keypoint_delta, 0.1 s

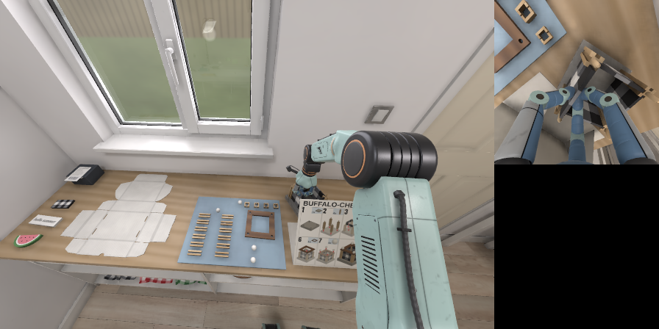R 266 659 493, 1 100 1, 93 -2 36, 0, tips 0 -10 145, 5 5 145, -4 5 145. Base. Camera 790, 0 69 73, 100 0 0

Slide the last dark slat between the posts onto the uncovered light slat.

R500512500453501482547499518t500535472i464476455m537477455 B500500500
